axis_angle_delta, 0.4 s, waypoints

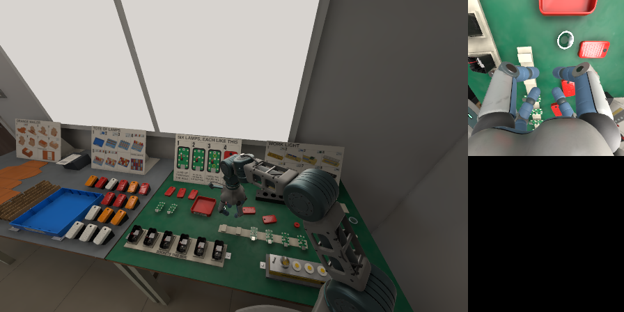R 479 251 88, -1 -1 -100, 64 -77 0, 42, tips 0 -31 157, 31 0 158, 0 31 158, -30 0 157. Base. Camera 27 177 711, 81 13 -57, 15 -99 0

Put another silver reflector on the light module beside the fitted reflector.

position: 4.8 6.2 -3.1; rotation: 0.13 -0.31 -0.94 1.3; thumb: 0.0 0.0 0.0; index: -0.1 0.0 0.0; middle: 0.0 0.0 0.0; ring: 0.0 0.0 0.0
